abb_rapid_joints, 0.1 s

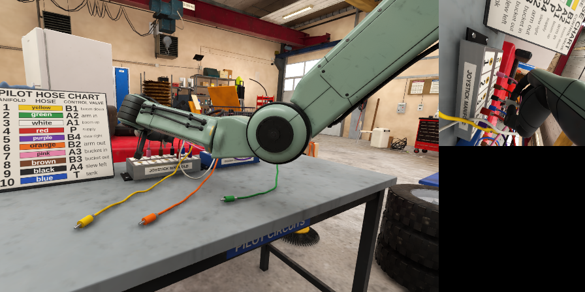R joints -20 36 63 -67 -64 -3, 820 38 979, 19 -90 -39, 98 19 5, 2, tips 22 40 128, 26 68 130, 8 55 75, -14 52 67. Torso joints 650. Camera 133 435 1100, 71 -68 -18, -69 -73 4
MoveAbsJ [-20.4,36.4,63.3,-66.7,-64.5,-2.8], vmax, fine, tool0;
g_MoveTo 1.6;
Set_thumb [21.9,40.3,128.0];
Set_index [25.8,67.5,130.1];
Set_middle [8.5,54.6,75.3];
Set_ring [-14.1,51.7,67.2];
Set_torso [649.7];

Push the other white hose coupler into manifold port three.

MoveAbsJ [-19.8,35.6,60.0,-69.2,-61.8,1.1], vmax, fine, tool0;
g_MoveTo 0.0;
Set_thumb [25.8,61.2,116.9];
Set_index [28.1,48.8,119.0];
Set_middle [8.5,54.6,75.4];
Set_ring [-14.1,51.7,67.3];
